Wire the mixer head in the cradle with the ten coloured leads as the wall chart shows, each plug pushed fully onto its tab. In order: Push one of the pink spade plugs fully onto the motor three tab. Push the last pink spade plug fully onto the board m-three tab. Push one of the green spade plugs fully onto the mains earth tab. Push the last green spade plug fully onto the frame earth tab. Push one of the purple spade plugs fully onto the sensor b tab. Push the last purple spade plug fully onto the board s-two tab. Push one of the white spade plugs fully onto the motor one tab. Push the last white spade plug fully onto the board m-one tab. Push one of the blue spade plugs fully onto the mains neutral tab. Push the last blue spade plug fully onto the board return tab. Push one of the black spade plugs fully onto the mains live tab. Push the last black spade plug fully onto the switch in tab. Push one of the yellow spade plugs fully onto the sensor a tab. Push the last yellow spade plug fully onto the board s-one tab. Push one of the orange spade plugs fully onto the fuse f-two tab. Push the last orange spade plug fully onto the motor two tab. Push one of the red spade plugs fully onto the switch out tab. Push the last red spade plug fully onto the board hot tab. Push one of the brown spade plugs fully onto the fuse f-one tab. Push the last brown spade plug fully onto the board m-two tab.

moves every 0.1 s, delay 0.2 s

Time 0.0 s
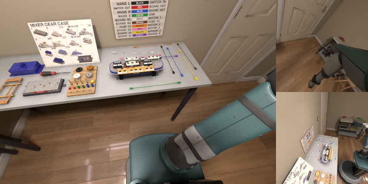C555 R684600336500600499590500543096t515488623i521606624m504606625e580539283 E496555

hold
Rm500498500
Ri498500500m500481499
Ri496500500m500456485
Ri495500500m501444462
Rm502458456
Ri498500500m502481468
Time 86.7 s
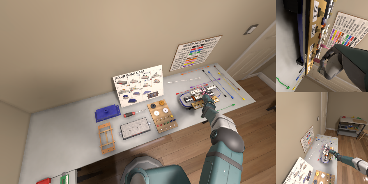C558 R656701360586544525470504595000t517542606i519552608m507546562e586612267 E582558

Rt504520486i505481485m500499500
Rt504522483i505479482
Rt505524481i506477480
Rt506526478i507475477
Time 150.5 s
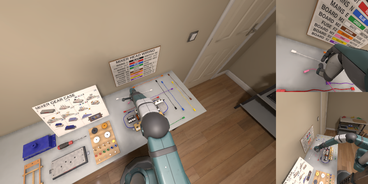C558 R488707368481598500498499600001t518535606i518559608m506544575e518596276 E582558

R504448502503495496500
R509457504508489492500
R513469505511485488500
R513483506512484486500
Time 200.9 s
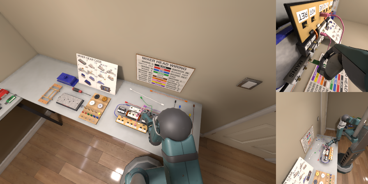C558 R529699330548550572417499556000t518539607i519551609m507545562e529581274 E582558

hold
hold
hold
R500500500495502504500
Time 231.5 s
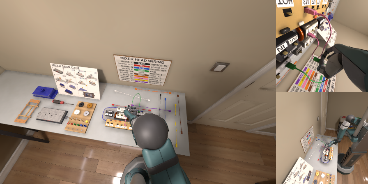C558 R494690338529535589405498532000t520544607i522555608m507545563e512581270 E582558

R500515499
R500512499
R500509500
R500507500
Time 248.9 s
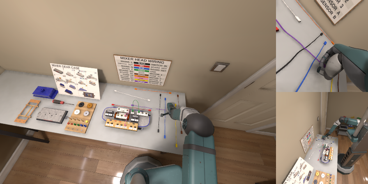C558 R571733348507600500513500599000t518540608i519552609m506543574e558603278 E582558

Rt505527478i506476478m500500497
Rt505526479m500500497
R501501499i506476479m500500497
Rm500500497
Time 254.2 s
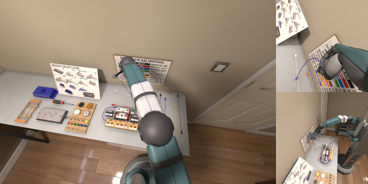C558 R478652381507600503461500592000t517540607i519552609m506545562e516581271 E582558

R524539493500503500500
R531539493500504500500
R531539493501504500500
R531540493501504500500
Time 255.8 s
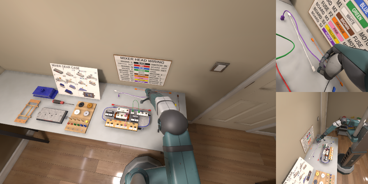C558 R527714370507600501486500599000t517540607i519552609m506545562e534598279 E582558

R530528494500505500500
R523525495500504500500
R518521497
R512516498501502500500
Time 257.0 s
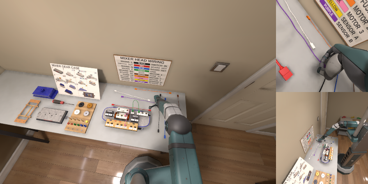C558 R545733366507600501496500600000t517536607i518558608m506544567e544613281 E582558

Rt500488499i499511500m500500504
Rt500492499i499506500
hold
Ri499500500
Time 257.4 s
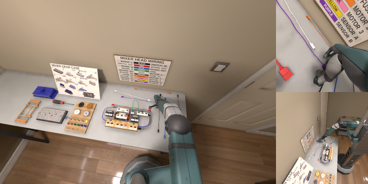C558 R545733367507600501496500600034t515513608i516581608m506544574e544613281 E582558

R500500499t501499499i500497500
R500498499i500496500
R500495500t501500499
R502491500t500502499i500498500
R502489500t500503500
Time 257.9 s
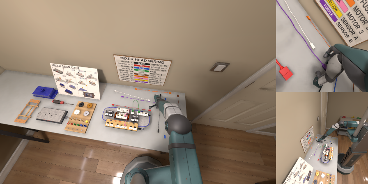C558 R545733366507600500496500600036t515511608i515581608m506544574e544612281 E582558

R502490500
R500492500
R500493500t500501500
R500495500t501505498i501494499
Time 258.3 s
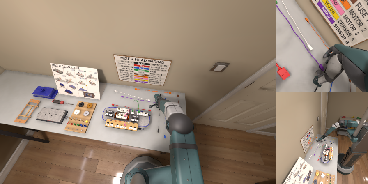C558 R546729366507600501496500600032t515514608i516579608m506544574e544608281 E582558

R502495500t502512498i502488499
R503494500500501500500
R503491500t501511500i501488500
R503489499
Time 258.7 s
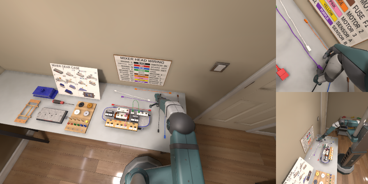C558 R546727366507600501496500600025t516519607i517573608m506544574e544607281 E582558

R503488500
R503488500t501505500i501496500
R502493500t500502499i500497499
Rt500506496i502488495m500500498
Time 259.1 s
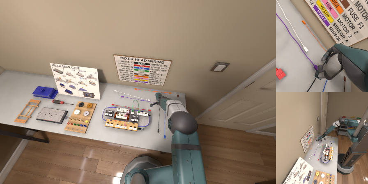C558 R547722367507600501497500600008t517530607i518562608m506544574e545603280 E582558

Rt500502500i500499500m500500501
Rt501504498i501496498m500499500
Rt500500502i499505503m500500501
R501497499
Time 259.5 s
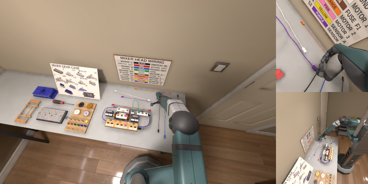C558 R548721367507600500497500600000t518535605i519554605m506544573e545601280 E582558

R502494500500501500500
R502493500i500501500
R501496499
hold
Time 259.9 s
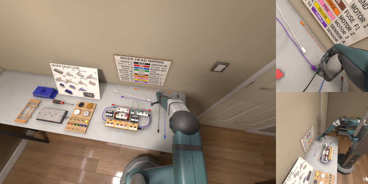C558 R548719367507600501498500600001t518535606i518559608m506544574e545600280 E582558

R499499500500499499500
hold
hold
hold
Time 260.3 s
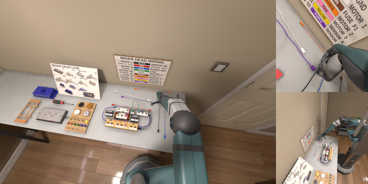C558 R548718367508600501497500600001t518535607i519559608m506544574e545599280 E582558

R501491500
R501481500
R500469499
R500461499
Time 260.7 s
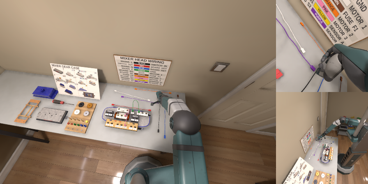C558 R548717366508600500497500600001t518535607i519559608m506544574e545598279 E582558

R500453500
R500449500
R497449501501498499500
R493452502502497498500
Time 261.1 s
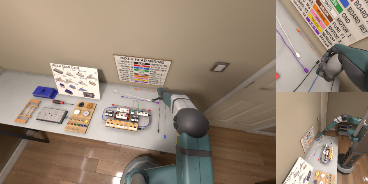C558 R549701367508600501497499600001t518535607i519559608m506544574e545585276 E582558

R487460504506495497500
R481469506509493496500
R479481507510492495500
R480491507510492495500
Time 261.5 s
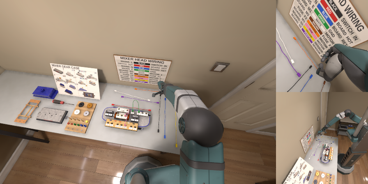C558 R546681368510599506492495600001t518535607i519559608m506544574e543572270 E582558

R483497506508494496500
R487499504506496498500
R493500502503498499500
hold
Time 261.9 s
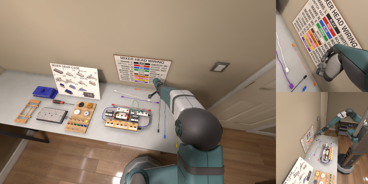C558 R537676371515596522480481596001t518535607i519559608m506544574e539569269 E582558

hold
R499500499
B500500499
B500500492
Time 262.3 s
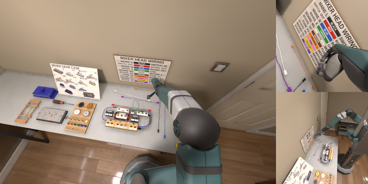C558 R536676372515596524479480596001t518535607i519559608m506544574e539569269 E582558

B500500479
R501500500 B500500463
R502500500 B500500450
B500500439
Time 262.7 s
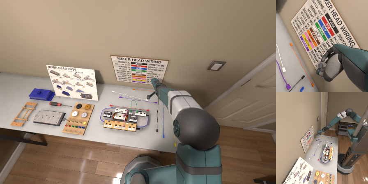C558 R536676372515596524479480596001t518535607i519559608m506544574e538569269 E582558

R501499500 B500500432
B500500427
R501500499 B500500426
B500500429
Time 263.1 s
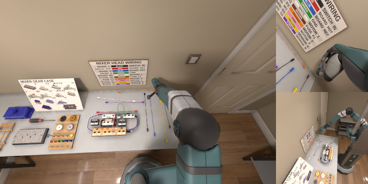C558 R537676372515596524479480596001t518535607i519559608m506544574e537569269 E582558

B500500435
B500500444
R499499500 B499500456
B499500469
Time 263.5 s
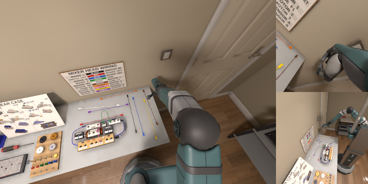C558 R536676372515596524479480596001t518535607i519559608m506544574e539569269 E582558

B500500484
R498500500 B497500499
R499500500 B488500513
B475499526
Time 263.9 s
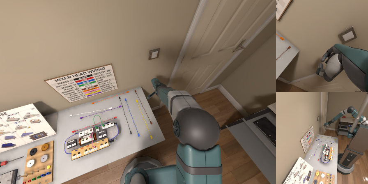C558 R536676372515596524479480596001t518535607i519559608m506544574e539569269 E582558

R496499499 B462499538
B451498547
B444497554
B438497561
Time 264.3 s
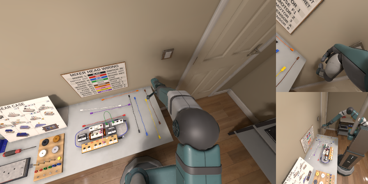C558 R535676372515596524478480596001t518535607i519559608m506544574e542569269 E582558

R499499499 B435496563
R499499499 B435496565
B438496562
B442497556
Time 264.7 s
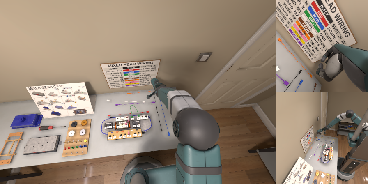C558 R536676372515596524478480596001t518535607i519559608m506544574e539569268 E582558

B449497549
B459498540
R501500500 B470499529
R503500500 B483499516
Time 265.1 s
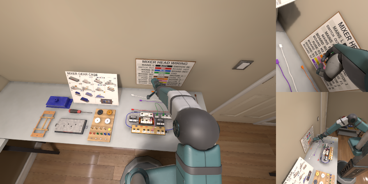C558 R536675372515596524478480596001t518535607i519559608m506544574e543569269 E582558

R504500500
hold
hold
R498500499
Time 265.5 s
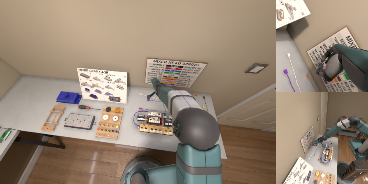C558 R536676372515596524479480596001t518535607i519559608m506544574e539569269 E582558

hold
hold
hold
hold
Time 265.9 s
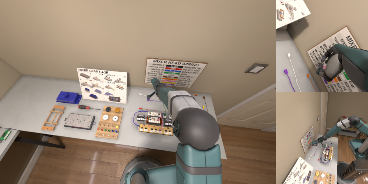C558 R536676372515596524479480596001t518535607i519559608m506544574e539569269 E582558

hold
R500509500498503504500 B500500500
R501520500496507508500
R502534501494511512500
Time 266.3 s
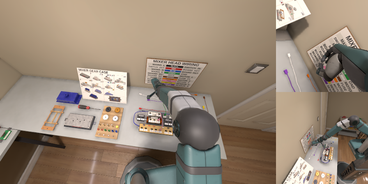C558 R536676372515596523479480596001t518535607i519559608m506544574e539569269 E582558

R503541502493515514500
R503544501492516515500
R503541501493516514500
R502535501494514512500
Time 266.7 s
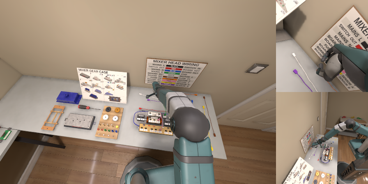C558 R536693372498599511503489599001t518535607i519559608m506544574e540582275 E582558

R502529500495511509500
R501522500497508506500
R501514500498506504500
R501507499
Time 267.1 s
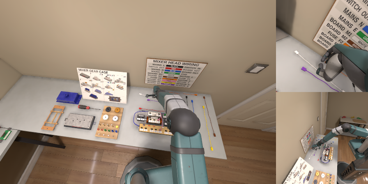C558 R536705372486599505520498598001t518535607i519559608m506544574e540591278 E582558

R501502500500501501500
R500500500
hold
R500501500
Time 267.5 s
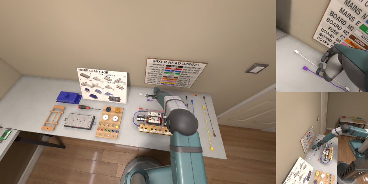C558 R536708372483598504524500597001t518535607i519559608m506544574e541594279 E582558

R499507500
R498516500
R496526501500500501500
R496532502
R496534501
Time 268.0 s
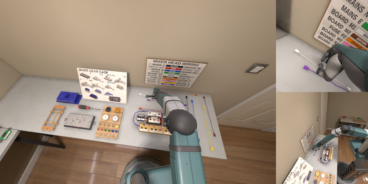C558 R536712372483598504524500597001t518535607i519559608m506544574e541597280 E582558

R496533501501501501500
R497528500
R499523500
R500516500
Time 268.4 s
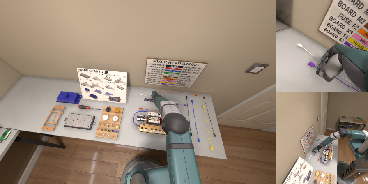C558 R534726373482598504525500597001t518535607i519559608m506544574e540610281 E582558

R500511500
R498506500500500500500
R496502500
R496501500t500499500
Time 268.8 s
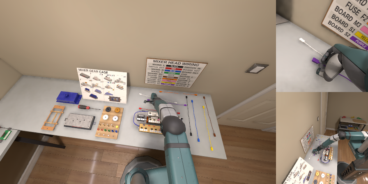C558 R533733373481598505525500597001t518535607i519559608m506544574e540618281 E582558

R497501501
R498500500500500500500
hold
R500501500
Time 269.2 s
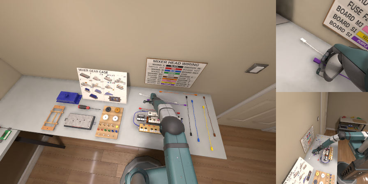C558 R532734373481598505525500597001t517535606i519559607m506544574e539619281 E582558

R502501500t500504501i500496501
hold
Ri500495500
Rt500502500i501495500
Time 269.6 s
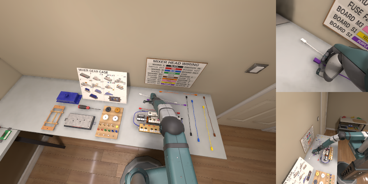C558 R532734373481598505525500597001t518535606i519558608m506544574e539619281 E582558

Ri501495499
Rt500503500i501495499
Rt500501500i500498499
Rt501510495i502490494m500500499
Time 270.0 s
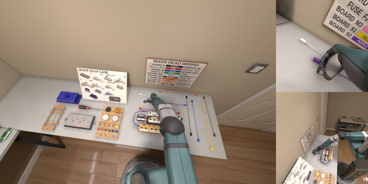C558 R532734373481598505525500597000t518539606i519553608m506544574e539619281 E582558

Rt503520486i504481485m500500497
Rt504526479i506476478
Rm500500497
Rt504526480m500500497
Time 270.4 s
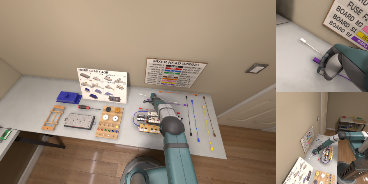C558 R532734373481598505525500597000t518539606i519552608m507544573e539619281 E582558

Rm500500497
Ri506476479m500500497
Rm500500497
Rm500500497
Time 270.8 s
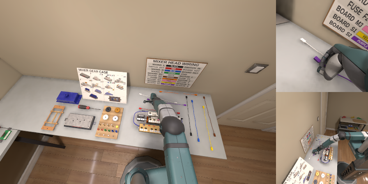C558 R532734373481598505525500597000t518540606i519551607m507544569e539619281 E582558

R499500499m500500497
R500494499m500500497
R500487500t504525481i506477480
R502479500t503522484i505480483m500501498
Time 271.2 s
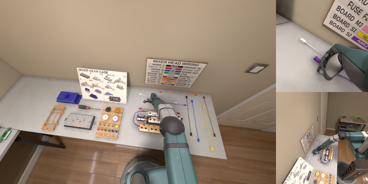C558 R532734373481598504525500597000t518540606i519551608m507544565e539618281 E582558

R503474500t502518488i504483487m500501497
R504474500t502515491i503486490
R504476499500501500500t502513492i503487491m500501499
R504479499
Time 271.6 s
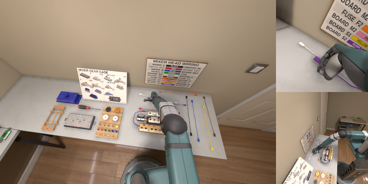C558 R533726373481598505525500597000t518540606i519551608m507545562e539611281 E582558

R504482499t502514491m500500501
R503487499
R502491500
R501495500m500500501
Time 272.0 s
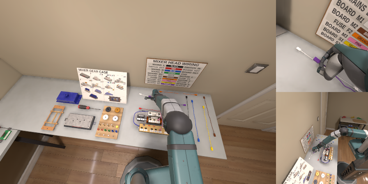C558 R535717373481598505526500597000t518539607i519551608m507545561e540602280 E582558

hold
hold
R502492499
R504482499500501500500
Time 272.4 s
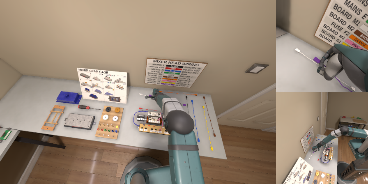C558 R535715373481598505526500597000t518539607i519551608m507545562e540600280 E582558

R506470499
R507462498500501500500
R508456499500502500500t502516490i503486490
R509453499t502514491i503487491
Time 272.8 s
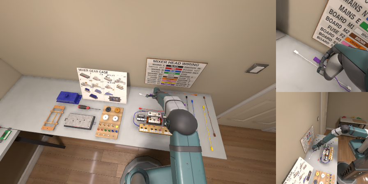C558 R537708372481598505527500596000t518539607i519551608m507545562e541594279 E582558

R509452498499501500500
R510451498499501500500t502516490i503486490
R510451498500502500500t502514491i503487491
R509452498
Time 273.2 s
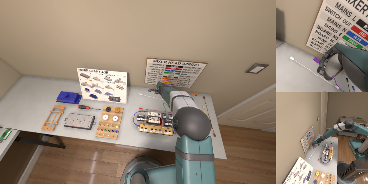C558 R540688372482598506529500596000t518539607i519551608m507545562e542579274 E582558

R508452498499501500500
R505452499500500499500
R493456500501495497500
R479463500502490495500
